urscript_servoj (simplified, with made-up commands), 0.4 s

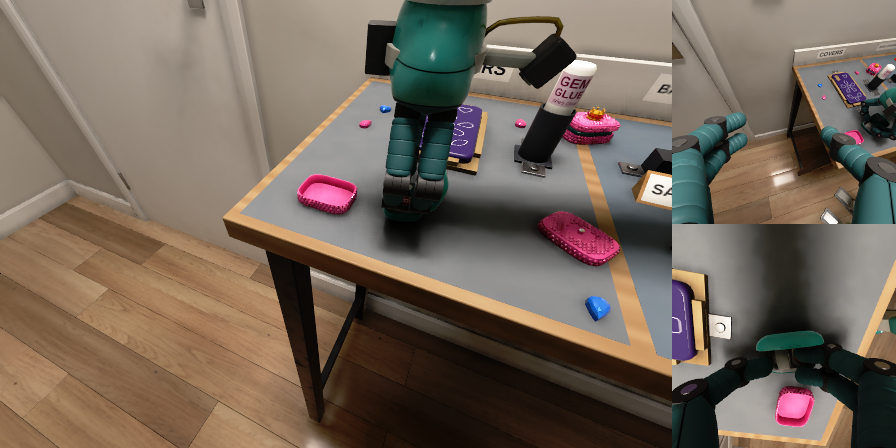R joints 68 42 -61 107 -107 94 92, 406 -97 19, 0 0 -100, -95 30 0, 19, tips 0 -19 130, 12 17 131, -12 17 131. L joints 54 75 -28 114 -90 57 -88, 518 194 249, 52 -56 -64, -73 -68 1, 75, tips 0 46 146, 12 -45 147, -12 -45 147. Torso joints 484. Base. Head -6 45. Camera 189 -8 192, 71 -7 -70, -10 -99 0
right: servoj([1.1900, 0.7408, -1.0706, 1.8753, -1.8723, 1.6454, 1.6091])
right: rq_move(217)
right: set_thumb([0.000, -0.019, 0.130])
right: set_index([0.012, 0.017, 0.131])
right: set_middle([-0.012, 0.017, 0.131])
left: servoj([0.9494, 1.3085, -0.4823, 1.9880, -1.5733, 0.9935, -1.5369])
left: rq_move(104)
left: set_thumb([0.000, 0.046, 0.146])
left: set_index([0.012, -0.045, 0.147])
left: set_middle([-0.012, -0.045, 0.147])
set_torso([0.484])
set_base([0.000, 0.000, 0.0000])
set_head([-0.1008, 0.7806])

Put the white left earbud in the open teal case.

right: servoj([1.1822, 0.7373, -1.0774, 1.8692, -1.8836, 1.6363, 1.6054])
right: rq_move(218)
left: servoj([0.9499, 1.3079, -0.4827, 1.9871, -1.5734, 0.9939, -1.5374])
left: rq_move(103)
left: set_index([0.012, -0.046, 0.147])
left: set_middle([-0.012, -0.046, 0.147])
set_base([0.000, 0.000, 0.0002])
set_head([-0.0990, 0.7800])
